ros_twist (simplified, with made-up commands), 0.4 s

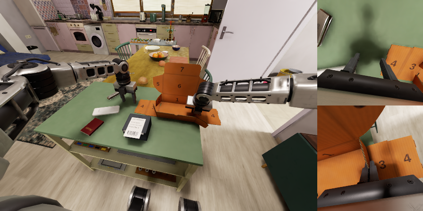R 557 -98 17, 43 -2 -90, -5 -100 -1, 2. L 560 281 26, 0 -2 -100, -3 -100 2, 59. Base. Camera 119 16 434, 72 14 -68, 19 -98 0

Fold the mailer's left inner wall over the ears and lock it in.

right_twist: {linear: {x: 0.000, y: 0.000, z: 0.000}, angular: {x: 0.00, y: 0.00, z: 0.00}}
right_gripper: {position: 0.000}
left_twist: {linear: {x: -0.023, y: -0.033, z: -0.030}, angular: {x: 0.00, y: -0.01, z: 0.08}}
left_gripper: {position: 0.059}
cmd_vel: {linear: {x: 0.000, y: 0.000}, angular: {z: 0.000}}
